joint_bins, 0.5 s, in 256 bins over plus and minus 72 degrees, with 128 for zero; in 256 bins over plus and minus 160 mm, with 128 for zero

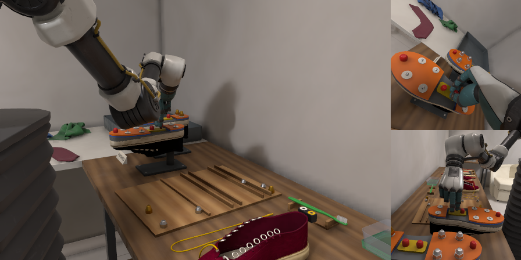R joints 36 21 75 35 -78 -26, 599 -353 171, 0 0 -100, 93 37 0, 3, tips 16 37 124, 22 49 124, 7 60 125, -10 43 56, -22 42 51. Torso joints 419. Base. Camera -530 -368 418, 97 -10 -24, -10 -99 -1

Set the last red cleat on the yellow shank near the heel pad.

127 129 129 129 128 128 0 128 124 129 129 129 129 128 130 129 128 128 128 128 128 128 128 128 128 128
